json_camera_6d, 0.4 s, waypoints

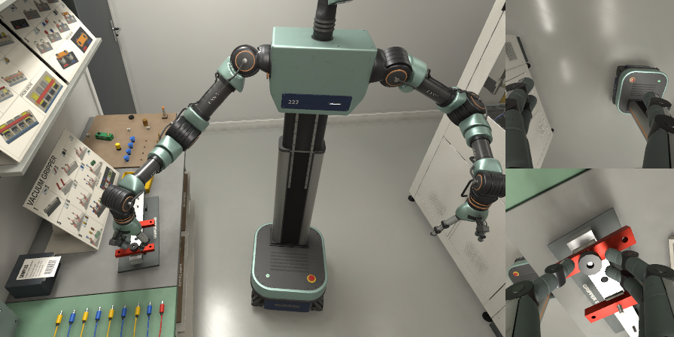R -402 259 1128, -6 72 69, -97 -20 13, 36, tips 0 -27 145, 12 26 146, -12 26 147. L 691 221 1127, -1 75 67, -100 -6 5, 126, tips 0 75 145, 12 -74 147, -12 -74 147. Base. Camera 1046, 1 -75 -66
{"right": {"position": [-0.402, 0.259, 1.128], "rotation": [-0.233, 0.659, -0.715, -0.970, -0.204, 0.129], "gripper": 0.036, "thumb": [0.000, -0.027, 0.145], "index": [0.012, 0.026, 0.146], "middle": [-0.012, 0.026, 0.147]}, "left": {"position": [0.691, 0.221, 1.127], "rotation": [-0.074, 0.664, -0.744, -0.997, -0.056, 0.049], "gripper": 0.126, "thumb": [0.000, 0.075, 0.145], "index": [0.012, -0.074, 0.147], "middle": [-0.012, -0.074, 0.147]}, "base": [0.000, 0.000, 0.000]}

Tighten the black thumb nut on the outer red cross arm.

{"right": {"position": [-0.403, 0.258, 1.129], "rotation": [0.654, 0.520, -0.550, -0.754, 0.391, -0.528], "gripper": 0.028, "thumb": [0.000, -0.023, 0.145], "index": [0.012, 0.022, 0.146], "middle": [-0.012, 0.021, 0.147]}, "left": {"position": [0.690, 0.221, 1.127], "rotation": [-0.074, 0.664, -0.744, -0.997, -0.057, 0.048], "gripper": 0.126, "thumb": [0.000, 0.075, 0.145], "index": [0.012, -0.074, 0.147], "middle": [-0.012, -0.074, 0.147]}, "base": [0.000, 0.000, 0.000]}
